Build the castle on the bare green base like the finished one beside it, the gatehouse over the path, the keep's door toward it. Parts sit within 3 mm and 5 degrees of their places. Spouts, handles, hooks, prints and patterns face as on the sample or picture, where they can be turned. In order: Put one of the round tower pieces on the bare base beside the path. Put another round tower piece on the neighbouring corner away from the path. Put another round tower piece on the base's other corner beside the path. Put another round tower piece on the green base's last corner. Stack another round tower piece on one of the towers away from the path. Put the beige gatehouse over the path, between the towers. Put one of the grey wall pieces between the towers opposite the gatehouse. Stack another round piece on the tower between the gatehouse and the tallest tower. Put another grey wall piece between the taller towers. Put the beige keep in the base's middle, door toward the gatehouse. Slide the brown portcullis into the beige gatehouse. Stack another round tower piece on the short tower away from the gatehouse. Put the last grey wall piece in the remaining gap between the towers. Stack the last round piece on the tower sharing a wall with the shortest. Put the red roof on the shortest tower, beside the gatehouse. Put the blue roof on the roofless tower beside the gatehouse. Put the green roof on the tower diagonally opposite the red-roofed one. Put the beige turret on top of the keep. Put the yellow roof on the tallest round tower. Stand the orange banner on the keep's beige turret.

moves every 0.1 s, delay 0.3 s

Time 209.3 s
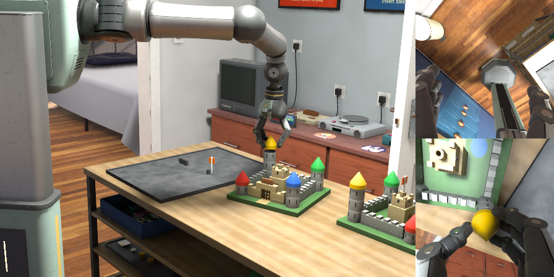C515 R554617673498600500406498534036t500474644i523519646m500528647r477513644e526519610 L330546735500600500599500489126t500576645i523426647m500426647r477426647e280462681

R499505499
R499504499t500518494i500491497m500480494r500498499
Rt500520493i500489497m500479494r500497499
Rt500523492i500488497m500478493r500496499
hold
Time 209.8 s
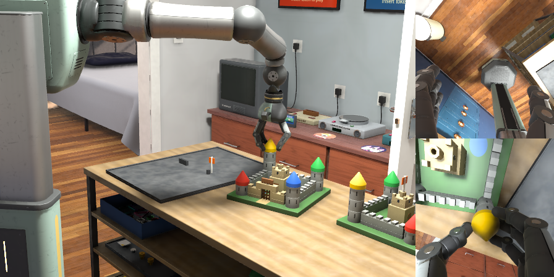C515 R554619673498600500406498534036t500474644i523519646m500528647r477513644e526519611 L330546735500600500599500489126t500576645i523426647m500426647r477426647e280462681

hold
Rt500512496i500494498m500489497r500499499
Rt500499500i500500499m500499500r500501500
Ri500501500m500501500
Rt500499500r500501500
Ri500501500m500501500r500502500
Rt500499500i500501500r500503500
Rt500495500i500505500m500505500r500507501
Rt500490500i500514500m500508499r500518502
Ri500516500r500522503
Rt500494500i500510500m500503499r500517502
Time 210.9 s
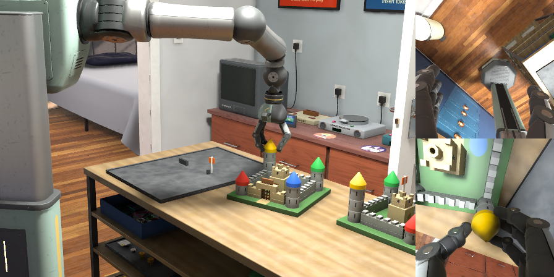C515 R554620673498600500406498534041t500471644i523522646m500530647r477513643e526519611 L330546735500600500599500489126t500576645i523426647m500426647r477426647e280462681

Rt500498500i500503500m500499500r500508501
hold
hold
R499498499m500499500
R499497499
hold
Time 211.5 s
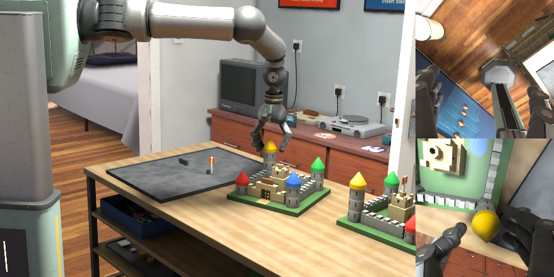C515 R554620672498600500406498534055t500463644i523535646m500536646r477534646e526519611 L330545735500600500599500489126t500576645i523426647m500426647r477426647e279462681

R499497499
hold
R499497499
hold
hold
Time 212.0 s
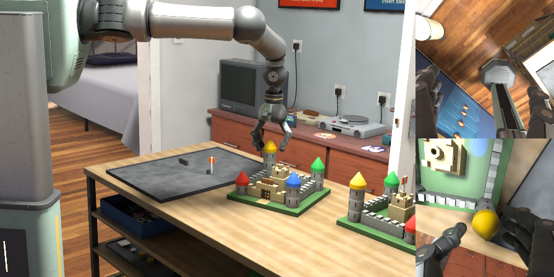C515 R554619672498600500406498534054t500463644i523535646m500535646r477534646e526519611 L330545735500600500599500489126t500576645i523426647m500426647r477426647e279462681

R499497499
R499495499
R499493500
R499488500
R499481499
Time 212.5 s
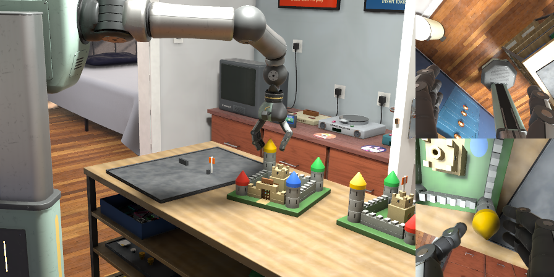C515 R554618672498600500406498534054t500463644i523535646m500535646r477534646e526519610 L330546735500600500599500489126t500576645i523426647m500426647r477426647e279462681

R498476498
R498476498
R499482499
R499487500
R499493499
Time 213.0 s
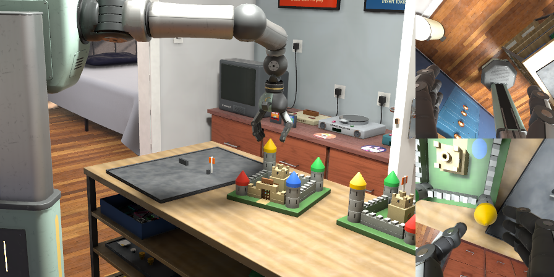C515 R554610672498600500406498534054t500463644i523535646m500535646r477534646e526518608 L330546735500600500599500489126t500576645i523426647m500426647r477426647e279462681

R499497499
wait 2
Rr500501501
Rt500495503i500509501m500505502r500511502
Rt500482504i500528501m500518503r500531501
Rt500472503i500555491m500531502r500547495
Rt500469499i500553485m500532498r500550487
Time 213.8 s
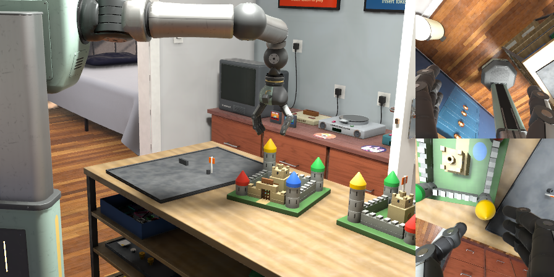C515 R554606672498600500406498534054t500463644i523535646m500535646r477535646e526517608 L330546735500600500599500489126t500576645i523426647m500426647r477426647e280462681

Rt500477498i500536485m500523497r500538483
Rr500519489
Rt500490497i500508495r500510492
Rt500495498i500506496r500507494
R499498499t500499499i500505496m500498500
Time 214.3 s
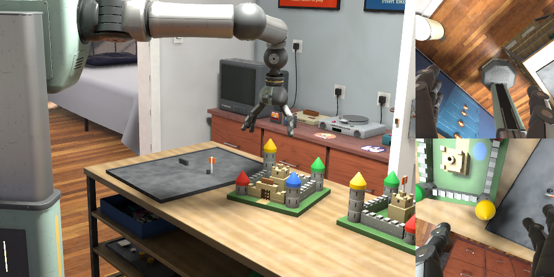C515 R554606672498600500406498534119t500433647i523592637m500569648r477591638e526517608 L330546735500600500599500489126t500576645i523426647m500426647r477426647e279462681

R497494500500499500500t500504499m500495500
R495490500500498500500t500508500m500492500r500503497
R491491502500495500500t500510500m500490500
R486495504500491500500t500510500m500489500
R480500506500487500500t500509499m500489499
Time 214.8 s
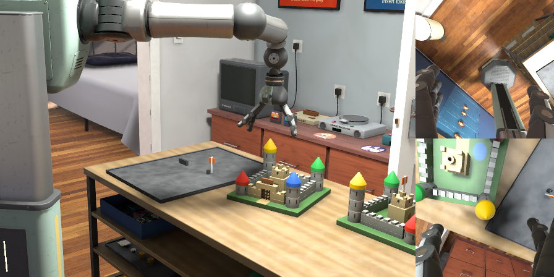C515 R554605673498600500406498534126t500427645i523601631m500571647r477600631e526517608 L330546735500600500599500489126t500576645i523426647m500426647r477426647e279462681

R476505507500484501500t500507499m500490499
R474508508500482501500t500506499m500490499
R474511508500481501500t500506500m500490500
R474512508500481501500t500507500m500489500
R475512508500482500500t500508500m500488500
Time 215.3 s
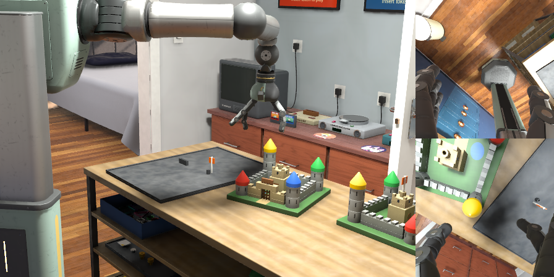C515 R546604675498600500401498515097t500441645i523600631m500555647r477599632e526517608 L330546735500600500599500489126t500576645i523426647m500426647r477426647e280462681

R475513508500481500500t500509500m500488500
R475513507500481501500t500509500m500488500
R475513507500482501500t500509500m500488500
R475513508500482501500t500509500m500488500
R475513508500482501500t500509500m500488500
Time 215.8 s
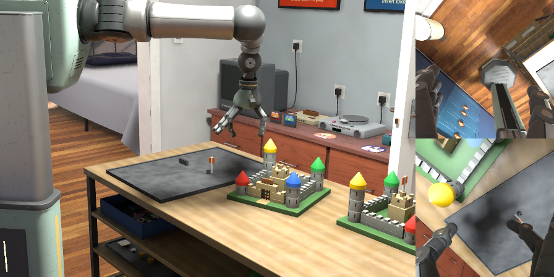C515 R534610680497600499401497483075t500448645i523600631m500541646r477599632e526519612 L330546735500600500599500489126t500576645i523426647m500426647r477426647e280462681

R475513508500481500500t500509500m500488500
R474513508500481500500t500510500m500495500
R475513508500482501500t500511500m500495500
R477512507500483501500t500512500m500497500
R480511506500485500500t500512500
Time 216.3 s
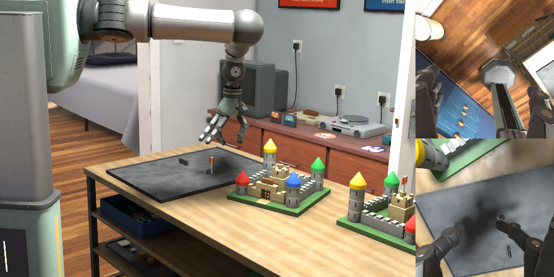C515 R519619686497600497416496447044t500461645i523600631m500522646r477599632e526522619 L330546735500600500599500489126t500576645i523426647m500426647r477426647e280462681

R483510504500488500500t500507500m500499500
R487509503500490500500t500506498i500501499m500489497r500502498
R492507502500494500500t500502500i500502498m500499500r500503497
R495505501500497500500t500504500m500501501
R497502500t500505499i500502498m500496499r500503497
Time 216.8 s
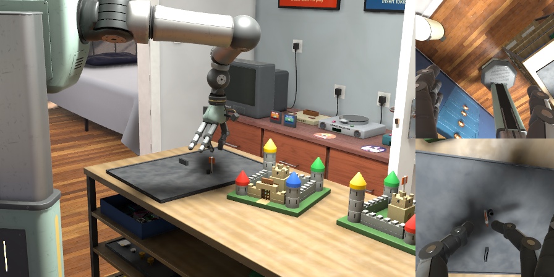C515 R508626690497600495435495424024t500476645i523600631m500517646r477599632e525526627 L330546735500600500599500489126t500576645i523426647m500426647r477426647e280462681

Rt500511496i500499501m500486494r500500499
Rt500502500i500503497m500502500r500504496
Rm500507502
hold
Ri500504496
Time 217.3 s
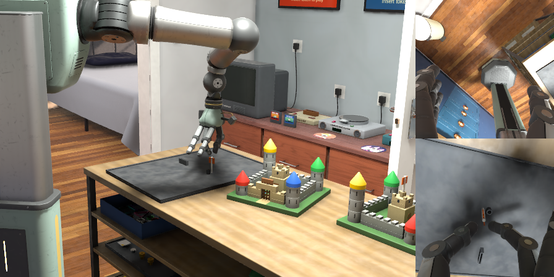C515 R506629691497600495440494420010t500482644i523599633m500510645r477598634e524528629 L330546735500600500599500489126t500576645i523426647m500426647r477426647e279462681

hold
hold
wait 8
R499504499
R500508499
R500512499
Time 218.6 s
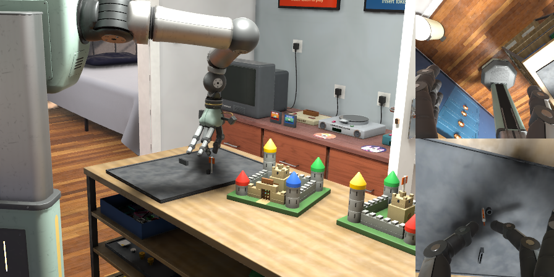C515 R506628691497600495440494420017t500482645i523599632m500516646r477598633e524528629 L330546735500600500599500489126t500576645i523426647m500426647r477426647e280462681

R499514499501499500500t500501500i500504497m500499500
R499511499t500504500m500495500
R499507499
Rt500504500m500495500
Rt500504500m500495500
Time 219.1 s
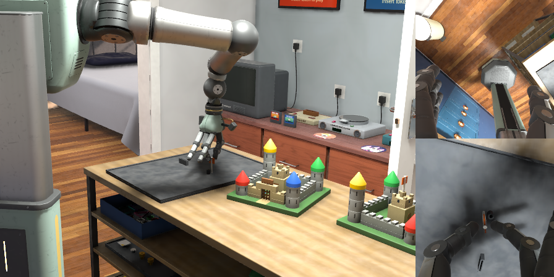C515 R506634691497600496440495420016t500482645i523600631m500516646r477598633e524529630 L330546735500600500599500489126t500576645i523426647m500426647r477426647e279462681

Rt500504500m500495500
Rt500504500m500495500
Rt500504500m500495500
Rt500506497i500498502m500489495r500504497
Rt500513493i500495504m500478487r500501499
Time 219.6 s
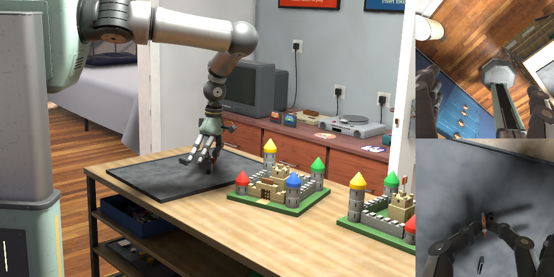C515 R506636691497600496441495420004t500487645i523603629m500509647r477598633e524530630 L330546735500600500599500489126t500576645i523426647m500426647r477426647e279462681

Rt500519489i500494505m500470480r500497502
Ri500494505m500472482r500493505
Rt500519490i500494505m500472482r500494505
R499496499t500514494i500494505m500479489r500493505
R499491499t500508497i500493505m500487494r500493504
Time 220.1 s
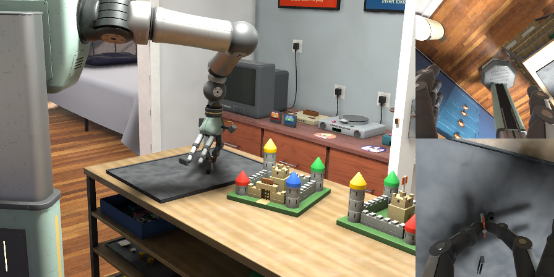C515 R506636691497600496440495420000t500489644i523598633m500507646r477597634e524530630 L330546735500600500599500489126t500576645i523426647m500426647r477426647e279462681

R501483497r500494504
R505475494r500494504
R513471486i500497502r500493504
R523471477499500501500i500497502r500496502
R532475470499499501500
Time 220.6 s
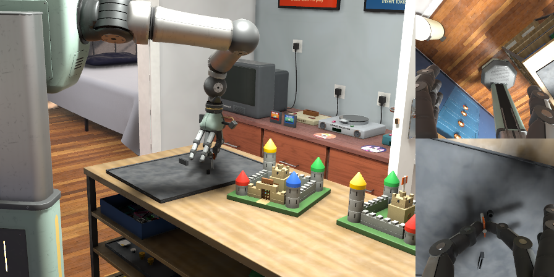C515 R507631690497600496441495420001t500489644i523589640m500507646r477588640e524529629 L330546735500600500599500489126t500576645i523426647m500426647r477426647e279462681

R536478466499499501500r500499500
R537481465499499500500r500498501
R538483465499499500500
R539484464499499500500r500497501
R538485464499499501500
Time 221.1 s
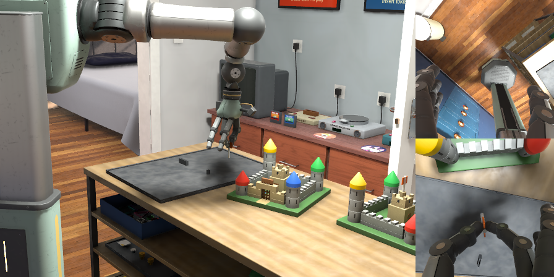C515 R522617676496600495441493419001t500489644i523586642m500507646r477582643e526520614 L330545734500600500599500489126t500576645i523426647m500426647r477426647e279462681

R538484464499498500500
R538484464499499500500r500499501
R535487466499499500500e496485488
R531491471499499500500e497483493
R525497476499499500500e499489500
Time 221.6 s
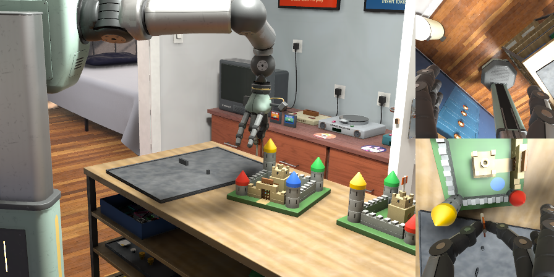C515 R543609656495600493444492418001t500489644i523586642m500507646r477579645e525513598 L330546735500600500599500489126t500576645i523426647m500426647r477426647e280462681

R520503482e500493502
R511509488e501497505
R504509494e501500505
R500506498
hold
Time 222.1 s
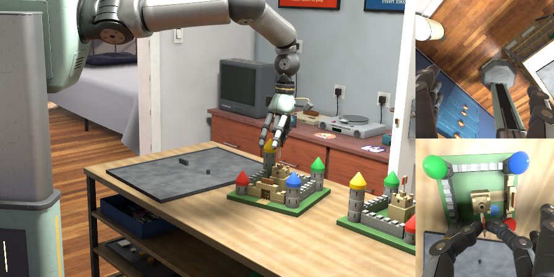C515 R557608643494600492444490417001t500489644i523586642m500507646r477578645e523506594 L330546735500600500599500489126t500576645i523426647m500426647r477426647e280462681

hold
hold
hold
R499501499500499500500
R499503499499498500500
R498504499
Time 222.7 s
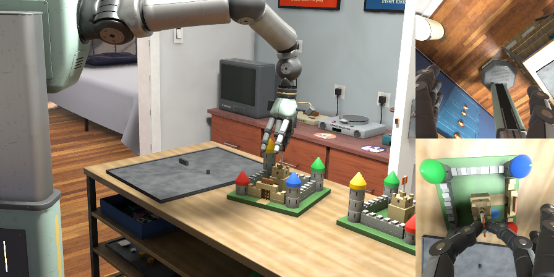C515 R558610642494600492444490418001t500489644i523586642m500507646r477578646e524505595 L330546735500600500599500489126t500576645i523426647m500426647r477426647e280462681

R499504499
R499505499
R499507499
R499506498
R499505499t500510496m500485492r500501499
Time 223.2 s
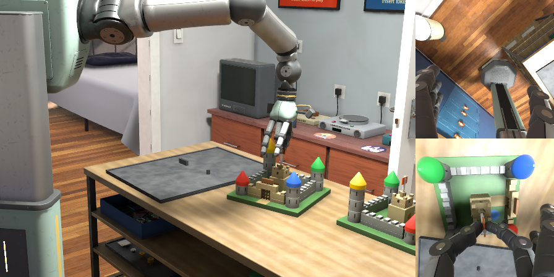C515 R558613642494599491446489417001t500489644i523586642m500507646r477578646e524506596 L330546735500600500599500489126t500576645i523426647m500426647r477426647e280462681

R499505500t500512495m500482491
R499504499t500514494m500479489
R499502499t500515493m500476487r500499500
Rt500517491m500473484
R498501499t500519490m500471482
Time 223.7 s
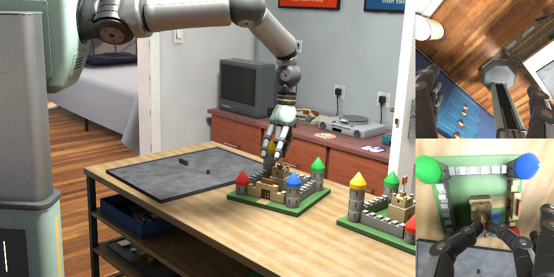C515 R558616642495599491446489417000t500489644i523586642m500507646r477579645e524507597 L330546735500600500599500489126t500576645i523426647m500426647r477426647e280462681

hold
Rt500514494m500477488
R499500499t500505498m500492496
R499499499t500499500m500500501
Rm500501500
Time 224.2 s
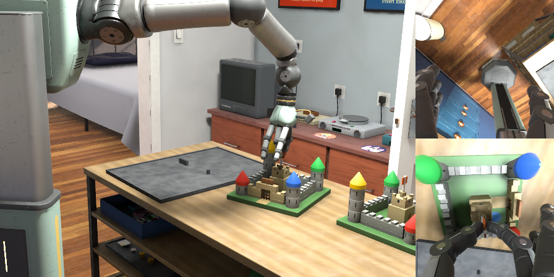C515 R558616642495599491446490417000t500490644i523586642m500507646r477577645e524507597 L330546735500600500599500489126t500576645i523426647m500426647r477426647e280462681

R499498499t500499500
Rt500499500m500500499
R498497499t500497500m500502499
R498493499t500492500i500505496m500507499r500508496
R499488499t500496500i500508494m500503500r500512494
R499483498t500495500i500510493m500505500r500513493
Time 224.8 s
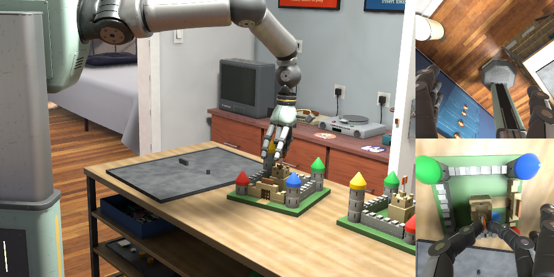C515 R558616642494599491446489417004t500488644i523586642m500510647r477577645e524507597 L330545735500600500599500489126t500576645i523426647m500426647r477426647e280462681

R498481494501501500500t500494501i500510492m500506501r500513492
R496483485501504500500t500491501i500508494m500509501r500512491
R493486475501508500500t500489500i500506495m500511500r500511492
R491492463502512499500t500487500m500512500
R490496454502515498500t500487500i500502498m500512500r500504496e483481463
